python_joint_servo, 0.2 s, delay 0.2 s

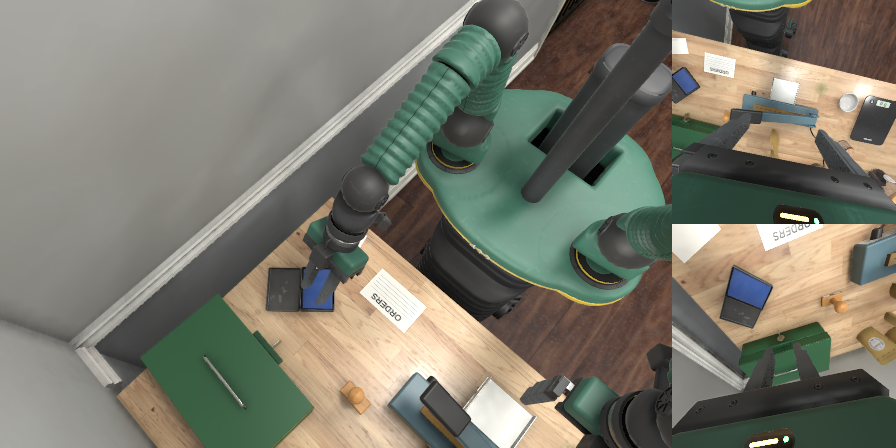R joints -12 6 -9 111 2 35 7, 546 -173 225, 48 2 -88, 9 99 7, 32. L joints 7 18 0 57 0 106 -7, 476 249 397, 0 0 -100, 0 100 0, 110. Torso joints 756. Base. Camera 700 28 1086, -30 -28 -91, -70 72 0
right.servo_j([-0.206, 0.105, -0.166, 1.934, 0.028, 0.604, 0.130])
right.gripper.move(0.032)
left.servo_j([0.124, 0.309, -0.002, 0.991, 0.002, 1.842, -0.126])
left.gripper.move(0.110)
torso.move(0.756)
base.move(0.000, 0.000, 0.000)

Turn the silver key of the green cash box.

right.servo_j([-0.157, 0.294, -0.121, 2.227, 0.054, -0.159, 0.090])
right.gripper.move(0.033)
left.servo_j([0.123, 0.311, -0.002, 0.990, 0.001, 1.842, -0.125])
